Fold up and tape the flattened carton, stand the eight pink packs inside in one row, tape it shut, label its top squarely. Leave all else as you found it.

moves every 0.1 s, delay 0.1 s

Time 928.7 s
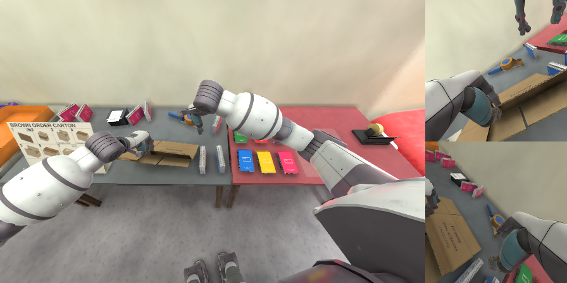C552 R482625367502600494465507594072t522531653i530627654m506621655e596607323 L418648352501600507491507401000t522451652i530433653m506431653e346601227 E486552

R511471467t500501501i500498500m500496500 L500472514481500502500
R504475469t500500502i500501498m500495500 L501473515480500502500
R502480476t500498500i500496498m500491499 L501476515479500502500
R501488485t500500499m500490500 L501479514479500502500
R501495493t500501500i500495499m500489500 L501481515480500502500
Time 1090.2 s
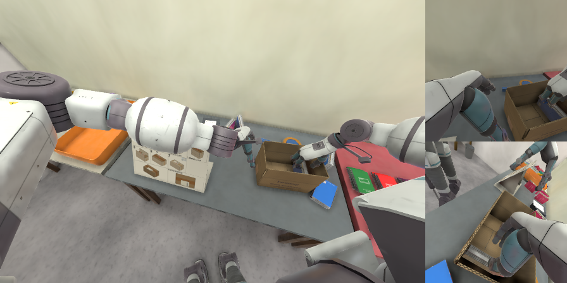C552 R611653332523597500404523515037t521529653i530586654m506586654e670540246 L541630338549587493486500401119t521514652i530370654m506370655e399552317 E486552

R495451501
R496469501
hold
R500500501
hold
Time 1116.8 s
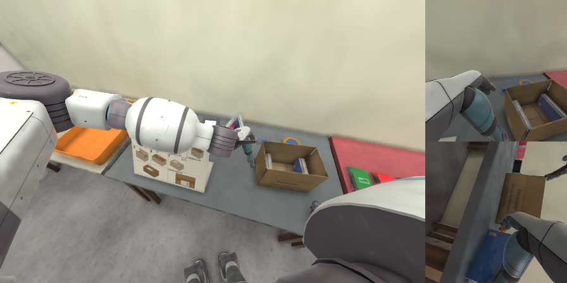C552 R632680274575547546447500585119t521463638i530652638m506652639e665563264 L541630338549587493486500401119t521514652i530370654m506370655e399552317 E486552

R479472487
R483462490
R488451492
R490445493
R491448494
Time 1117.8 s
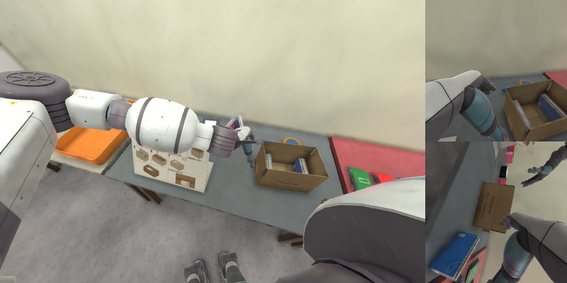C552 R621649267575547546447500585119t521463638i530652638m506652639e668544260 L541630338549587493486500401119t521514652i530370654m506370655e399552317 E486552

R500500500
Rt500501501i500499501
Rt500505504i500494506m500497503
Rt503512509i500491509m500490508
Rt500518511i500483512m500485512
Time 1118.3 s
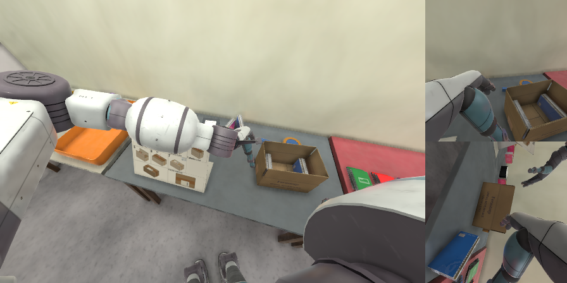C552 R621649267575546547447500585119t521465640i530649641m506651641e668544260 L541630338549587493486500401119t521514652i530370654m506370655e399552317 E486552

Rt499519510i500483510m500483512
Rt501512506i500487507
Rm500492504
Rt500502501
hold
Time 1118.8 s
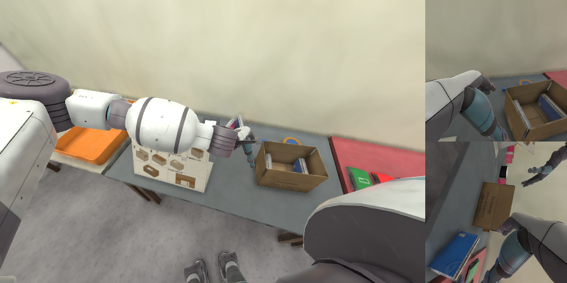C552 R621649267575546547447500585119t523485652i530630654m506632654e668544260 L541630338549587493486500401119t521514652i530370654m506370655e399552317 E486552

R502500500499494502500t498504501i500497501m500495500
R505500500499485505500t499507502i500495501m500492500e502465490
R507499499498478507500t500510501i500492500m500490500
R508499499498475508500t500511501i500491500m500489500
R509500499496475509500t500511500m500489500
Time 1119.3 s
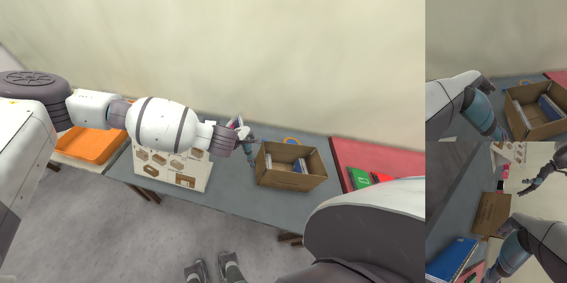C552 R622649268560552561430497571106t522495654i530620656m506622654e668533257 L541630338549587493486500401119t521514652i530370654m506370655e399552317 E486552

R509500501496475510500t500510499i500494499m500489500
R509499502495476511500t500510499i500492499m500489500
R509499502495476511500t500510500i500490500m500489500
R510499502494476511500t500510500i500490500m500489500
R510500503494477512500t500511500i500489500m500489500
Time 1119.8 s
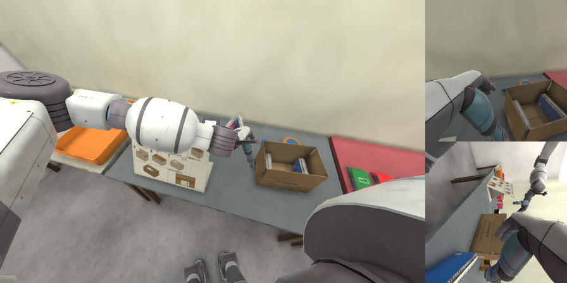C552 R624649269519564575408486536076t522510653i530608655m506605654e665512255 L541630338549587493486500401119t521514652i530370654m506370655e399552317 E486552

R510500504492478512500t500510500i500489500m500494500
R510500505491478512500t500508500i500495500m500495500
R510500507489478511500t500502500i500495500m500496500
R509500507488479510500t500502500i500496500
R509500508486480507500t500503500i500496500
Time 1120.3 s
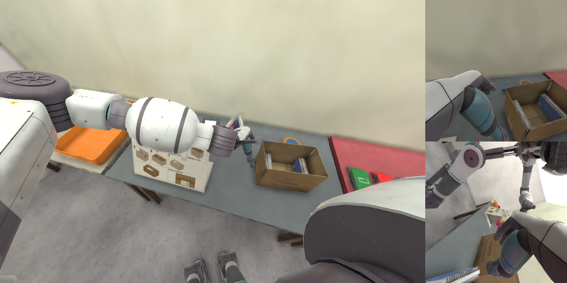C552 R627649270476574563405469501053t522522653i530596655m506594654e663506259 L541630338549587493486500401119t521514652i530370654m506370655e399552317 E486552

R509500508484481504500t499500500i500499500
R508499509482482500500t500501500i500498500m500499500
R507499509481483495500t500499500i501500500m499500500
R506499509483484489500i501500500m500501500
R505499508485485485500i500501500m500501500
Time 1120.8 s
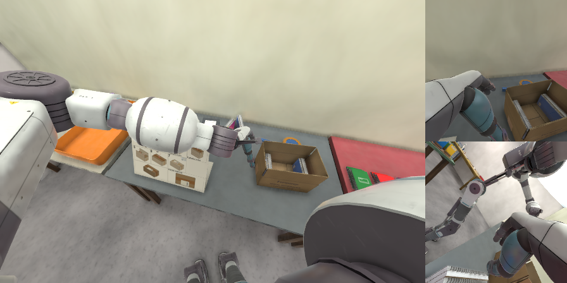C552 R631650273461588527408465480050t521523653i530593655m505593654e659501267 L541630338549587493486500401119t521514652i530370654m506370655e399552317 E486552

R503499508487486483500
R502499507490487481500
R502499505493486480500
R502499504495485479500
R501500504497488483500
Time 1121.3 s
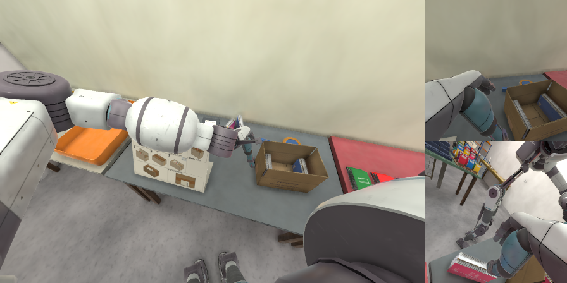C552 R634650275489599503409491461051t522522653i530593655m506594654e649489280 L541630338549587493486500401119t521514652i530370654m506370655e399552317 E486552

hold
hold
hold
R501500499
hold
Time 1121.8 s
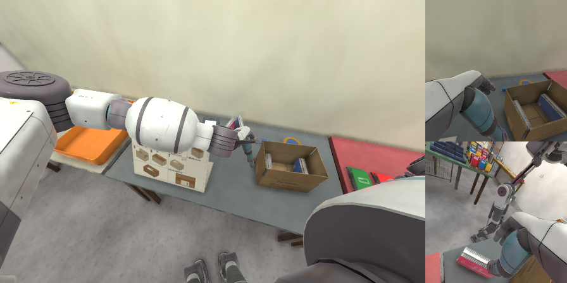C552 R635650276500600501411500454051t522522653i530593655m506594654e642485287 L541630338549587493486500401119t521514652i530370654m506370655e399552317 E486552

R500503500
R502519499499498500500
R504536497499497500500
R505542497499497500500
R505537498500498500500
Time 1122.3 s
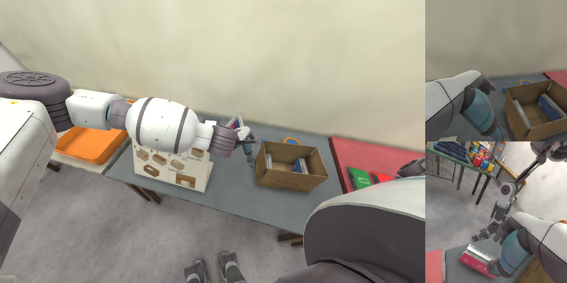C552 R636660274500600499413500451051t522522653i530593655m506594654e647492288 L541630338549587493486500401119t521514652i530370654m506370655e399552317 E486552

R502530499
R500523499
R499513500
hold
hold
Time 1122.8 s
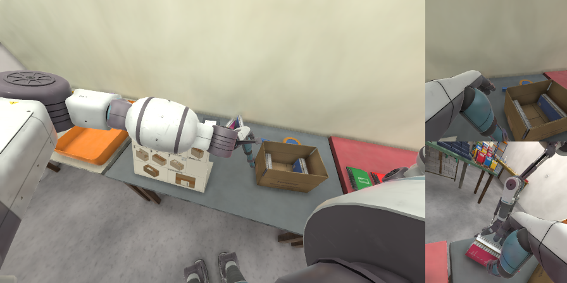C552 R637672274500600499413500450051t522522653i530593655m506594654e652506288 L541630338549587493486500401119t521514652i530370654m506370655e399552317 E486552

Rt500502500i500498500m500498500
Rt500505500i500495500m500495500
Rt500509500i500492500m500491500
Rt500511500i500490500m500490500
Rt500511500i500489500m500489500
Rt500501500i500499500m500499500
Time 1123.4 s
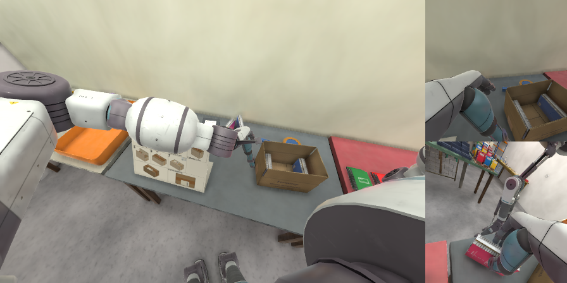C552 R637672274500600500413500450032t522531653i530584655m506584655e652506288 L541630338549587493486500401119t521514652i530370654m506370655e399552317 E486552

Rt500505498i500497499m500500499
Rt501514495i500493497m500499498
Rt502520494i500488496m500495498
Rt502517495
Rt502518495i499486496m500492498
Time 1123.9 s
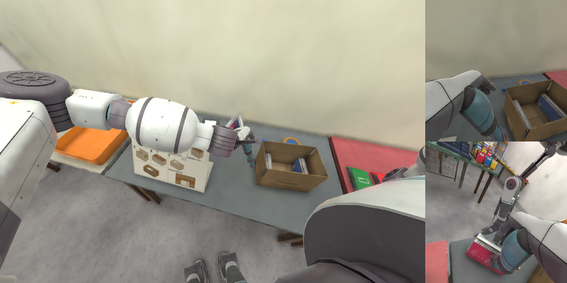C552 R637672274500600500413500450025t522536652i530581654m506582654e652506288 L541630338549587493486500401119t521514652i530370654m506370655e399552317 E486552

hold
Rt502519495
R500497500
R500482500
R499464500
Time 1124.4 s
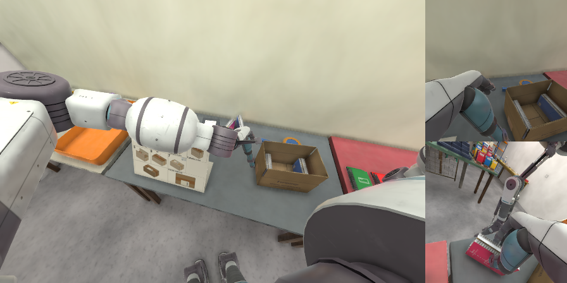C552 R637672274500600500413500450024t522536652i529581654m505581654e652506288 L541630338549587493486500401119t521514652i530370654m506370655e399552317 E486552

R499450500
R499443500e473449501
R499441500500500499500
R498442502499501497500
R495444507498502494500
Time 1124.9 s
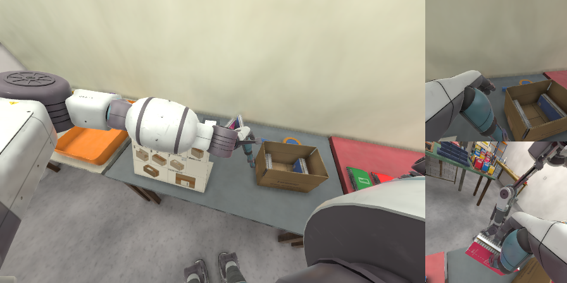C552 R637644274502600500413501450024t522536652i529581654m505581654e641482288 L541630338549587493486500401119t521514652i530370654m506370655e399552317 E486552

R491446512497503489500
R486452518495505483500e438453517
R482459522493507479500e441460513
R482472521493507480500e467472495
R486482519494506483500e493483480
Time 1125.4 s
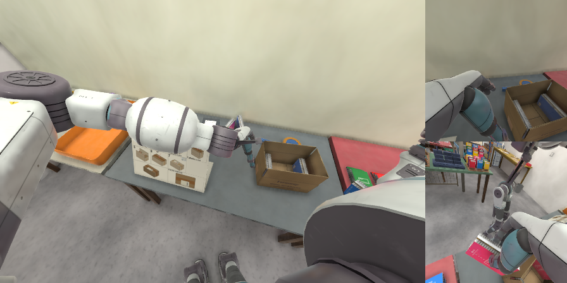C552 R632620282529595490413522457024t522536652i529581654m505581654e614457292 L541630338549587493486500401119t521514652i530370654m506370655e399552317 E486552

R490488517495506485500e504491481
R488490520495507484500e501496492
R483490526494508483500e497501504
R477492533493511482500t501519494e492507518
R473493542494514482500e488511528
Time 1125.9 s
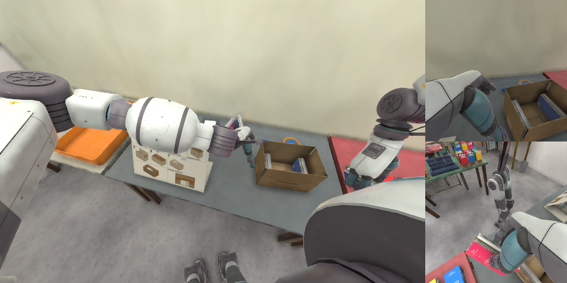C552 R625613293553581476418543463024t522536652i529581654m505581654e610452288 L541630338549587493486500401119t521514652i530370654m506370655e398552318 E486552

R471497548497515486500e499515523
R471501549502515495500e525520504
R475505545509514504500e552527481
R479505541515513511500e563527463
R481507535519510515500e557526459
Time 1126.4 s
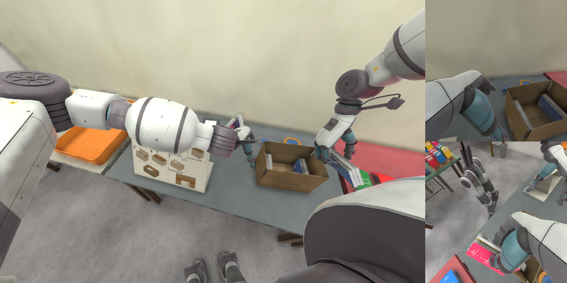C552 R611613317555576464417553485024t521536652i529581654m505581654e618461292 L541630338549587493486500401119t521514652i530370654m506370655e399552316 E486552

R482508530521508517500
R482508527522506517500
R483508525523505516500
R488508519519503512500
R495505509511502507500
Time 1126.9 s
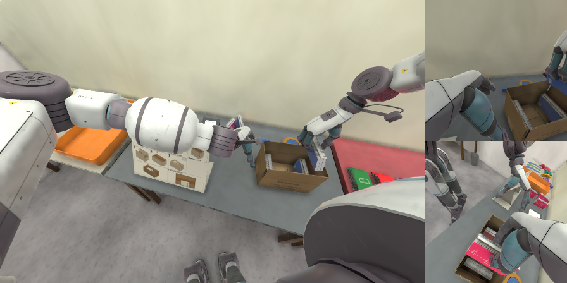C552 R601618333527596491405528512024t521536652i529581654m505581654e643474272 L541630338549587493486500401119t521514652i530370654m506370655e399552317 E486552

hold
R499500500
hold
hold
hold
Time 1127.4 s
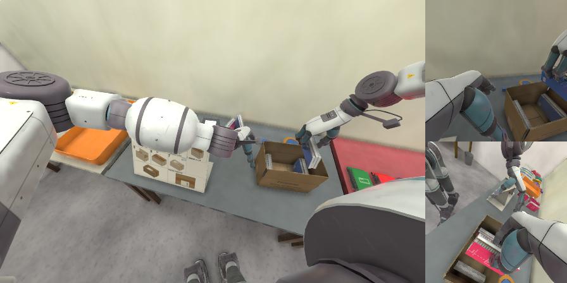C552 R600619335524597496404524515024t521536652i529581654m505581654e647478268 L541630338549587493486500401119t521514652i530370654m506370655e399552317 E486552

hold
R501500498
hold
hold
hold
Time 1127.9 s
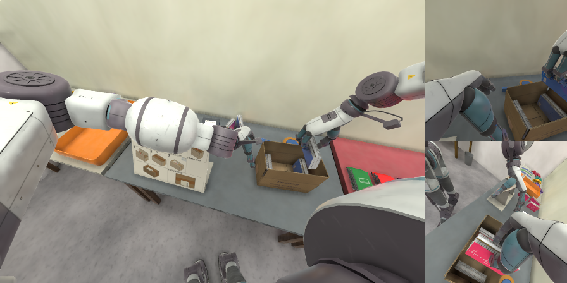C552 R600619334523597496404524515024t521536652i529581654m505581654e647478268 L541630338549587493486500401119t521514652i530370654m506370655e399552317 E486552

R502515500501498499500
R504533500502497498500
R504547499
R502550501501499500500
R500551500501499500500e509538524
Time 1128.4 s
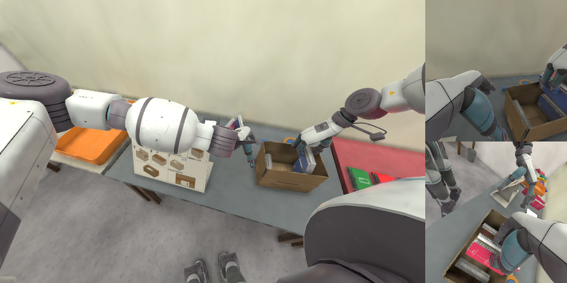C552 R602634334525597498404525512024t521536652i529581654m505581654e648484275 L541630338549587493486500401119t521514652i530370654m506370655e399552317 E486552

R500551499
R500551499t501519495m501492497
R499549499
R500542499
R502532500
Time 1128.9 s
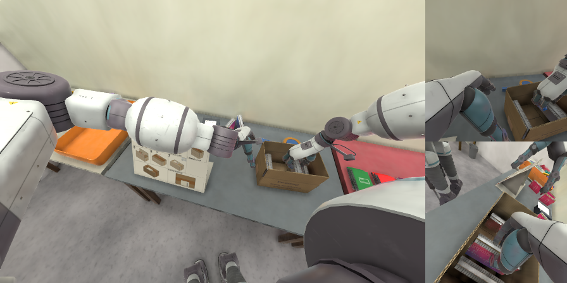C552 R602661334525597499404525512024t521536653i529580654m506581654e652505287 L541630338549587493486500401119t521514652i530370654m506370655e399552317 E486552

R507519499
R512508498
R516501497
R517500497
R512504497
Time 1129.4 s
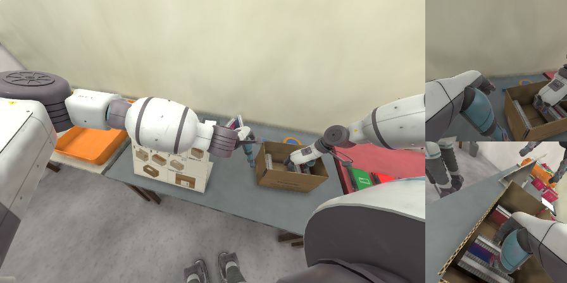C552 R607668333525597499404525512024t521536653i529580654m506581654e655514287 L541629338549587493486500401119t521514652i530370654m506370655e399552317 E486552

R506506499
R502505500
hold
R502500500
hold
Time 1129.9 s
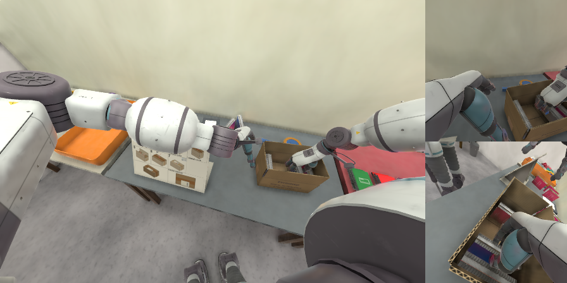C552 R610670333525597499404525512024t521536653i529580654m506581654e657516284 L541630338549587493486500401119t521514652i530370654m506370655e399552317 E486552

R502501500t501514496i500490498m500494498
Rt500505499i500497499m500498499
Rt500499500i500501500m500501500
hold
Rt500498500
Ri500500499m500500499
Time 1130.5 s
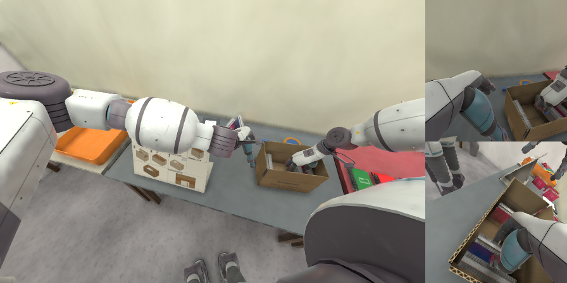C552 R610670333525597499404525512027t521536653i529583654m506583654e657516285 L541630338549587493486500401119t521514652i530370654m506370655e399552317 E486552

Rt500495500i500502500m500502500
Rt500494501i500503500m500503500
Rt500493501
Rt500492501
Rt500491501i500499500
Rt500490501i500498500m500499500
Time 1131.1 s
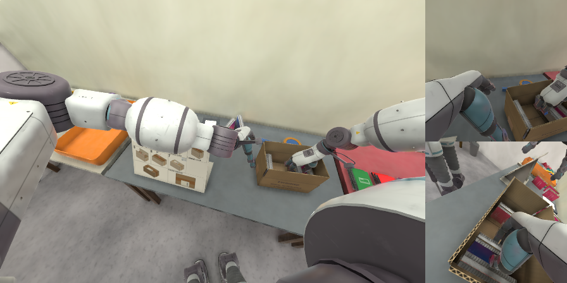C552 R610670333525597499404525512030t521536652i529586654m506586654e657516285 L541630338549587493486500401119t521514652i530370654m506370655e399552317 E486552

Rt500489501
hold
hold
Rt500492501
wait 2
R501491500
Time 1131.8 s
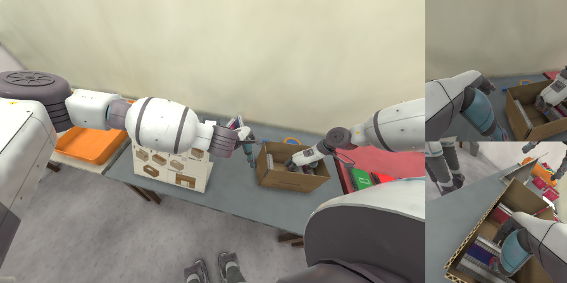C552 R610670333525597499404525512033t521531652i529584654m506586654e657516285 L541630338549587493486500401119t521514652i530370654m506370655e399552317 E486552

R501480500t499493501
R500467500
R498459499t499496501
R496452500t500502500i500501500m500501500e493461485
R494448500t501505500i500502500
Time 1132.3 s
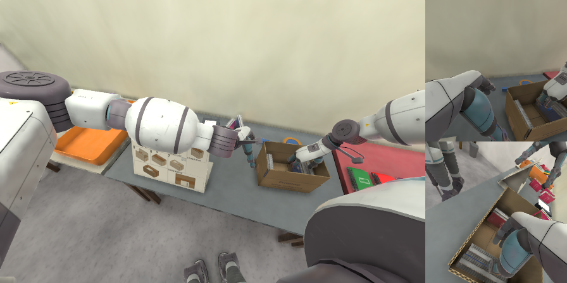C552 R609658333525597500404525512040t521524653i529584654m506586654e654504282 L541630338549587493486500401119t521514652i530370654m506370655e399552317 E486552

R494446501
R495450500
R497468500t500501500
hold
R500501501
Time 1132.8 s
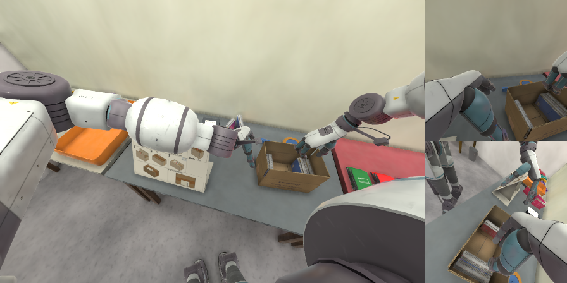C552 R607634334525597500404525512037t521529653i529586654m506586654e650485273 L541630338549587493486500401119t521514652i530370654m506370655e399552317 E486552

hold
R500498501 L500497501
R500485499 L500485500
R500473499 L500474499e499480501
R500478499 L499478499
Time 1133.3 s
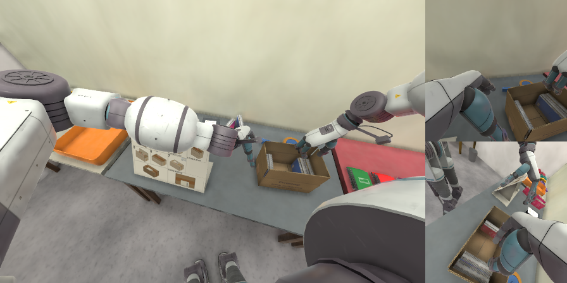C552 R607632333525597499404525512037t521529653i529586654m506586654e649484272 L541628338549587493486499401119t521514652i530370654m506370655e398551316 E486552

R499493499
L501501500
hold
hold
hold
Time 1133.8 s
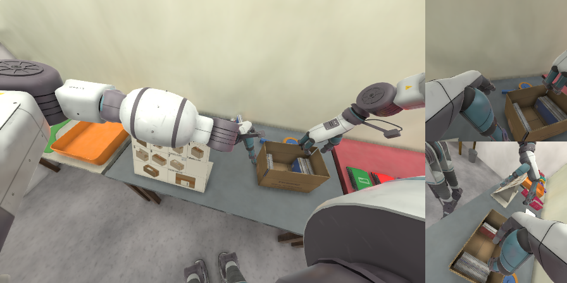C552 R607626333525597499404525512037t521529653i529586654m506586654e648480269 L541622338549587493486500401119t521514652i530370654m506370655e398547317 E486552

L499499500
R499499499
hold
R500500501
hold
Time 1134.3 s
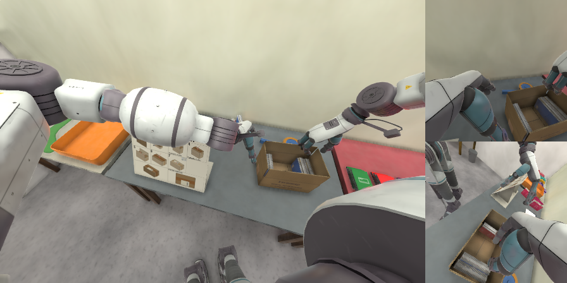C552 R607626334525597499404525512037t521529653i529586654m506586654e648480270 L541622338549587493486500401119t521514652i530370654m506370655e398546317 E486552

hold
B500501498
B500504493
B500508485
B499512476
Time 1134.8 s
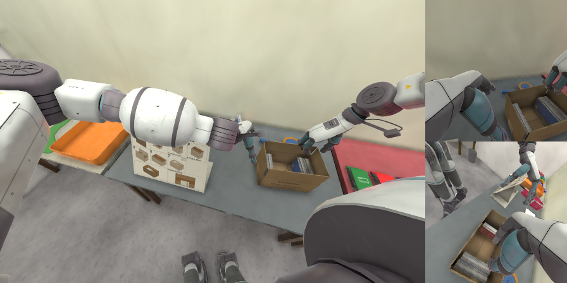C552 R606626333525597499404525512037t521529653i529586654m506586654e648480269 L541622338549587493486500401119t521514652i530370654m506370655e398546317 E486552

B499516467
B500519460
B500523453
B500526446
B501530440
